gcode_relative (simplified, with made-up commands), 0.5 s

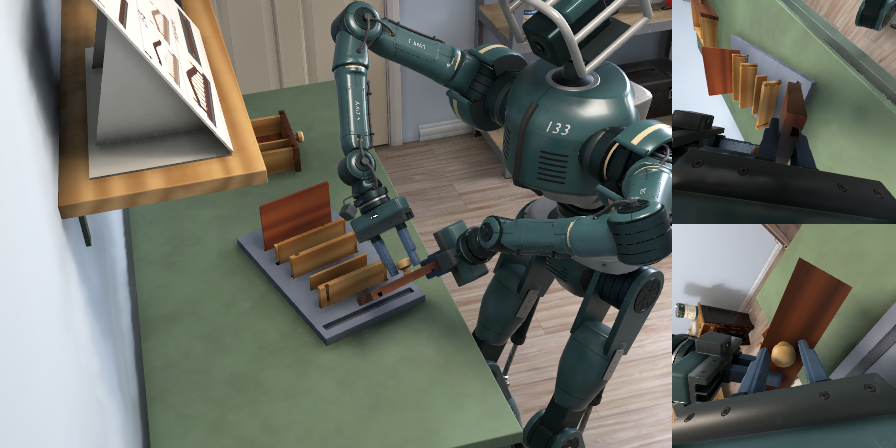R 427 -16 165, 0 71 -71, 62 -56 -55, 40. L 374 -2 140, 22 -69 -69, 0 71 -71, 16. Base. Camera 1258 1126 1281, -42 -70 -58, -83 55 -6

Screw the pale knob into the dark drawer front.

T1 G91 G1 X1.2 Y-42.9 Z29.8 A-11.9 B-26.1 C37.1 S40.4
T2 G91 G1 X0.0 Y0.0 Z0.0 A0.0 B0.0 C0.0 S0.5
